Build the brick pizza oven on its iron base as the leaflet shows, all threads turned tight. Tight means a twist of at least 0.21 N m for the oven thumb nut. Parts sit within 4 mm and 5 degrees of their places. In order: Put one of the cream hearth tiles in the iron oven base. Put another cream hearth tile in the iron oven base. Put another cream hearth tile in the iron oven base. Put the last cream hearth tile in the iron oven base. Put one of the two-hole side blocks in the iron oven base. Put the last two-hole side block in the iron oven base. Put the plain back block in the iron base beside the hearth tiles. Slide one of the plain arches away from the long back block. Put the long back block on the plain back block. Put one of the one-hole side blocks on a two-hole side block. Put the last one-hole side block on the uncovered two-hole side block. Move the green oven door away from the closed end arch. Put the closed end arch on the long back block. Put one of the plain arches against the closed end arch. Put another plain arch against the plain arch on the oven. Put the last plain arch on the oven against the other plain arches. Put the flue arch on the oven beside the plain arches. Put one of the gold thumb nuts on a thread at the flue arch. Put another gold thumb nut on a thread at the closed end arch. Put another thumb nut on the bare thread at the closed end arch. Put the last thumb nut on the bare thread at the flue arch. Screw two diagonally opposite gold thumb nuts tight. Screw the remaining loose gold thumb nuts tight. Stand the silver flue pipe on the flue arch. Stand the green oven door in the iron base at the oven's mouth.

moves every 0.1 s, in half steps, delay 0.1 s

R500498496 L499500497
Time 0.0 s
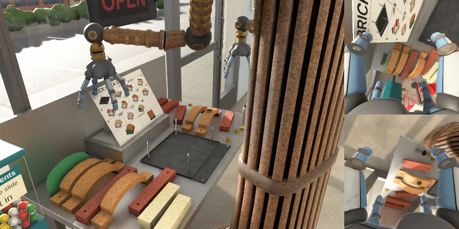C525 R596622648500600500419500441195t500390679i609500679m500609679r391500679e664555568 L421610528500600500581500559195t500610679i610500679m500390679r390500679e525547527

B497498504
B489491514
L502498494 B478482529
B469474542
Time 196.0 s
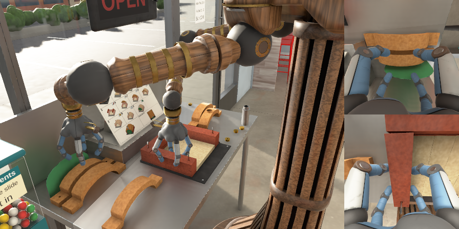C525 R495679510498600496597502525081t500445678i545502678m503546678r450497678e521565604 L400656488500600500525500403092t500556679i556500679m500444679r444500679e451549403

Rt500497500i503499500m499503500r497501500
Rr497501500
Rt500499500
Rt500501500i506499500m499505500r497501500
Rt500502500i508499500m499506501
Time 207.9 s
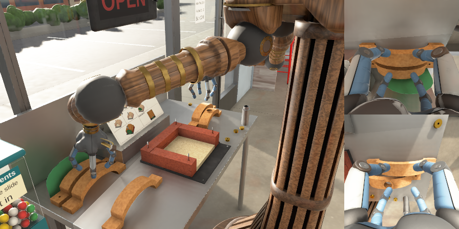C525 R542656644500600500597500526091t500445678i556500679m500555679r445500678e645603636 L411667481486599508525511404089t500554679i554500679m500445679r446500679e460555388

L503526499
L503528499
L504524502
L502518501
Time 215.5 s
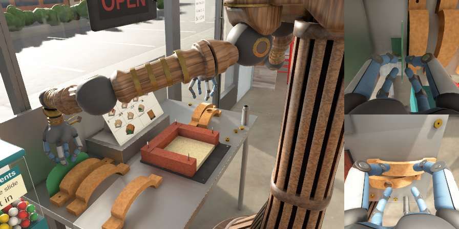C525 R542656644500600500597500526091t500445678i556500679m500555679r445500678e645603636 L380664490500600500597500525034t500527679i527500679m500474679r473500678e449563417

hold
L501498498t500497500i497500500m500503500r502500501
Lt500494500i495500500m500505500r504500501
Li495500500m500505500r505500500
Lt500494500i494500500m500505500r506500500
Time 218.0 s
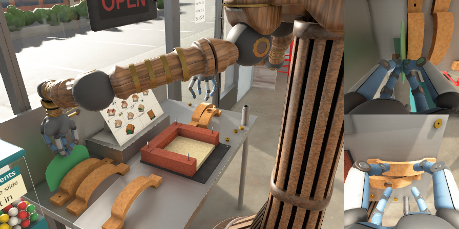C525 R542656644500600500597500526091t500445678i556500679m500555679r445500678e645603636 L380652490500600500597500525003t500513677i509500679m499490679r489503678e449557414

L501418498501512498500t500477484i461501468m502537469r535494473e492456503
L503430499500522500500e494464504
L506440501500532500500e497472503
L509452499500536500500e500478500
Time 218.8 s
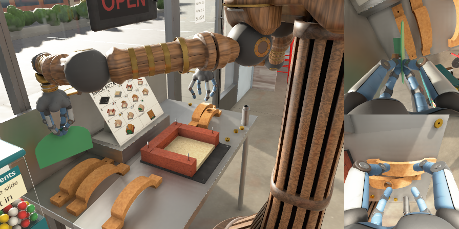C525 R542656644500600500597500526091t500445678i556500679m500555679r445500678e645603636 L383627489500600500599500483003t500513677i509500679m500490679r489503678e449543408

Re492500503 L528478497500536500500e503490493
L528480495500536500500e505494489
Re493494501 L528480495501536498500m502538469r534491474e503490493
L533488495501536498500e501492492
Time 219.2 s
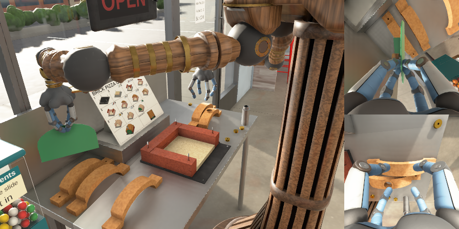C525 R542655644500600500597500526091t500445678i556500679m500555679r445500678e645602636 L388624489499600500591501459003t500513677i509500679m500490679r489502678e450541404

Re492506503 L532486496500536500500
L529482497500536500500
L530486496500538500500t501478485i460502467r534490474
L533492495500538500500
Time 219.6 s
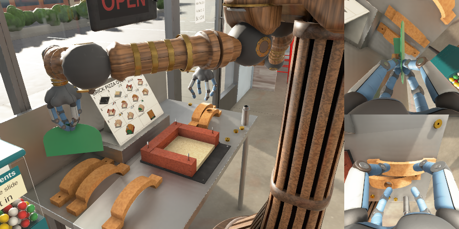C525 R542656644500600500597500526091t500445678i556500679m500555679r445500678e645603636 L394622488500600500576500435003t500513677i510500679m500490679r489502678e452538401

L531490494500536500500
L531490494501536498500
L530492496501536498500
L532492496500536500500
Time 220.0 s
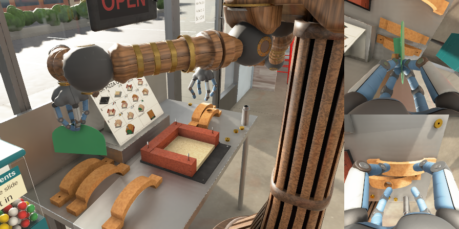C525 R542656644500600500597500526091t500445678i556500679m500555679r445500678e645603636 L401622487500600500554500416003t500513677i510500679m500490679r489502678e454539397

L532492496500536500500e502494494
L533492495498536499500t501478485i460503466m503538468r533489474e502492494
L531492494500536500500e503496493
L531492494500536500500e503498493
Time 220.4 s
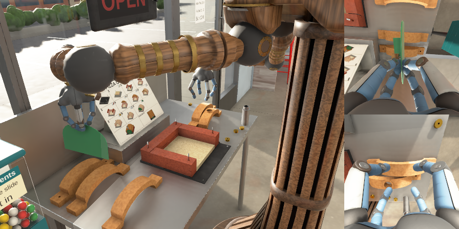C525 R542656644500600500597500526091t500445678i556500679m500555679r445500678e645603636 L408622486500600500525500403003t500513677i510500679m500490679r489502678e456538392

L530492496500536500500t501479486r533488475e502498494
L532492496500538500500e502500494
L533492495501538498500e503500493
L533492495501536498500e503498493
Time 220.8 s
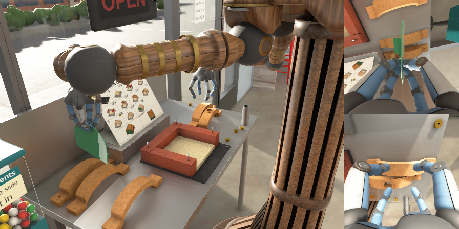C525 R542656644500600500597500526091t500445678i556500679m500555679r445500678e645603636 L414622485500600500496500400003t500513677i510500679m500490679r489502678e457538389

L532494496500536500500e502498494
L530494496500536500500e502498496
L531494494500536500500e502498494
L531496494500536500500t501479486i459503465r532487475e504498495
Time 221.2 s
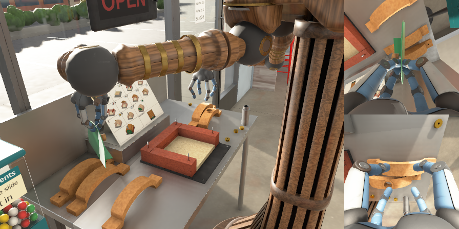C525 R542656644500600500597500526091t500445678i556500679m500555679r445500678e645603635 L421622484500600500469500405003t500513677i510500679m500490679r489502678e459538387

L531498494500536500500e502500496
L532498496500536500500t501479486e502500496
L532498496500536500500t501480486e502498496
L530500496500536500500t501480487r532486476e502502496
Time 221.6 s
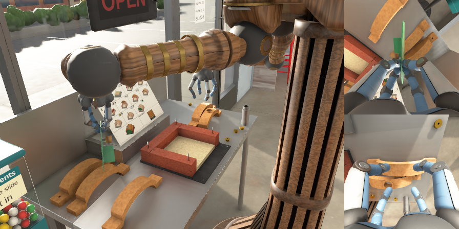C525 R542656644500600500597500526091t500445678i556500679m500555679r445500678e645603636 L426623483500600500446500416003t500513677i510500679m500490679r489502678e460538385

L530500496500538500500t501480487e502502496
L530504496500538500500t501480487e502502496
L530506496500536500500t501480486m503539467e501502498
L528510495500536500500t501480486i459504464e501502498
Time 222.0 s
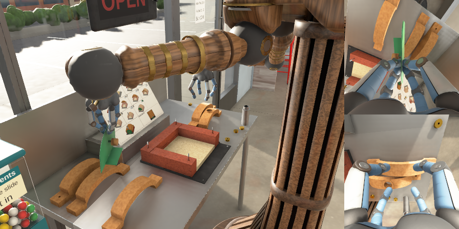C525 R542656644500600500597500526091t500445678i556500679m500555679r445500678e645603636 L433625482500600500422500437003t500513677i510500679m500490679r489502678e462538382

L527514494500536500500t501480486e502504501
Re496502500 L524522495500536500500t502480487r531485476e499512502
L519532497500536500500t502480487e498518504
L512548498500528500500t502480487e495528511
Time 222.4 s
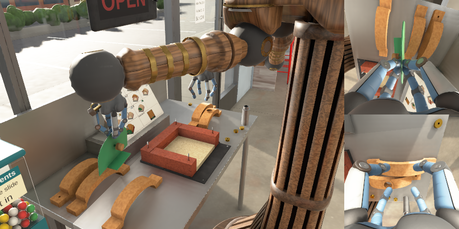C525 R542656644500600500597500526091t500445678i556500679m500555679r445500678e645603635 L439631481500600500408500462003t500513677i510500679m500490679r489501678e462541382

L505560498500520500500t502480487e494536513
L503564499500512500500t502480487m502539467e495538511
L503562499t502480487i458504464e497540512
L503550499t502481487e498534510
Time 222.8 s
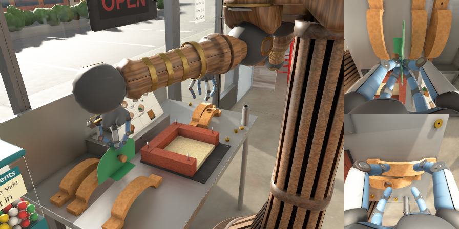C525 R542656644500600500597500526091t500445678i556500679m500555679r445500678e645604635 L439644481500600500403500475003t500513677i510500679m500490679r489501678e462547383

L504540500t502481487r531485477e497528512
L504530500t502481487e498522510
L503522499t502481487i458504463r531484477e497512507
L503508499t502481487
